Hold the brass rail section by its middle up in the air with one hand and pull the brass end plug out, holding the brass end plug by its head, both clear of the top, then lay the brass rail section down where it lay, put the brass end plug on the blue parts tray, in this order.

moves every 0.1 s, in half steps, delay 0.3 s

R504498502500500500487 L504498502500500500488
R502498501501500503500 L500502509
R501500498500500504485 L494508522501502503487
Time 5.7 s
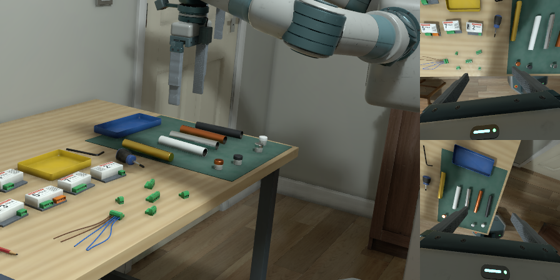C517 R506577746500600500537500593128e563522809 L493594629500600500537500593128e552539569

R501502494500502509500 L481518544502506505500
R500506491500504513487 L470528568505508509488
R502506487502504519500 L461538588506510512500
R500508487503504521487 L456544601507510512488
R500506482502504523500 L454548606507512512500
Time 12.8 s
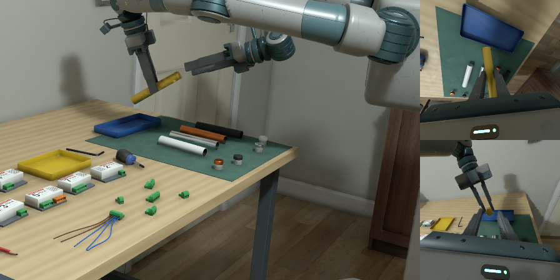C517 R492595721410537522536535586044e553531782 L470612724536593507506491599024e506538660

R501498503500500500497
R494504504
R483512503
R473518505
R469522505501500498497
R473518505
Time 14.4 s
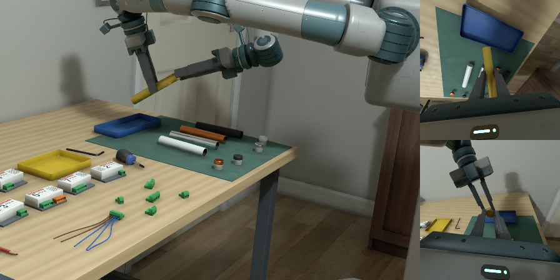C517 R485600722410537523536534587023e552535782 L469613724536593507506491599024e506538660

R506496501509494500500
R508494502517488497500
R509494500526480497500
R512492499531478495500
R512494499533476496500
R512492499535476497500
R512492499535476497500
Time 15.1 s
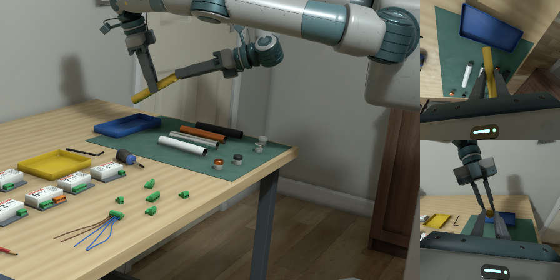C517 R485599722409536520530525592023e552532782 L470612724536593507506490599024e506538660

R514492498536476495500
R514492498534476494500
R514492498534476494500
R514492498533474496500
R514490498535474497500
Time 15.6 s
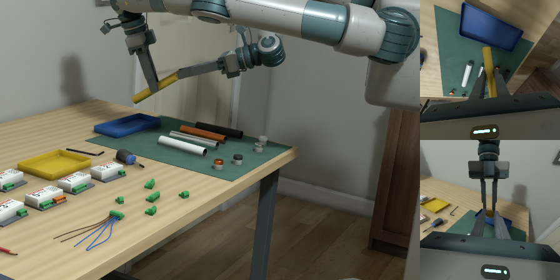C517 R486599722407535513513500599023e554524781 L470612724537593507506490599024e506538660

R514490498533476496500
R513490500529480496500
R518488500523484498500
R521486499517488497500
R525482499
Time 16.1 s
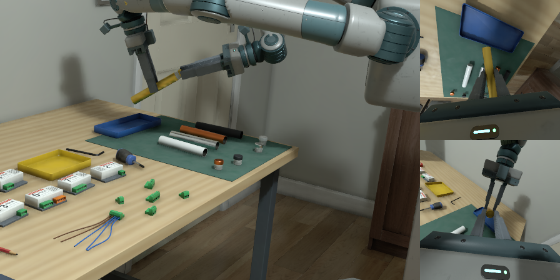C517 R487598722407536504495475597023e557515780 L469612724536593507506490599024e506538660

R529478499
R530478497
R526480497
hold
R509492500
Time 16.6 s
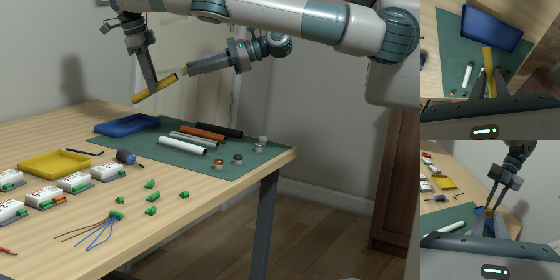C517 R492594721407537501488466593023e559508779 L469613724536593507506491599024e506538660

hold
R504498502
hold
L505496498
R497504505499500497500 L504502486499500502500
R492510512499500493500 L504508469500502504500
R481520522497502483500 L503516446502510514500
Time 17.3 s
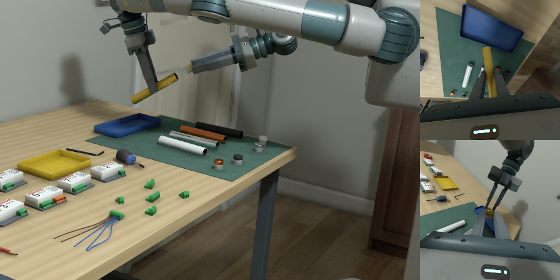C517 R494593721407537501488466593023e560506779 L469613724536593507506491599024e506538660

R473530529495504478500 L503522428505518522500
R468538536494504471500 L502526417506524529500e512482391
R467542537495504469500 L500526411507526532500
R465542541493504468500 L500528411506528534500
R465542541493504468500 L500528411508528535500
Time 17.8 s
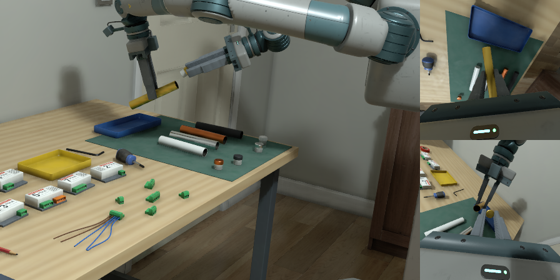C517 R490597725411546502486469594023e561507783 L470616715527596506514490599024e506537649

R465542541491504467500e503506521 L502530412506528534500
R464542538493504468500e500508513 L501530414508528535500
R466540539493504468500e496520518 L501538419506528534500
R466540539493504468500e490538526 L500546425506528534500
R466540539493506468500e486546524 L501556438505526531500
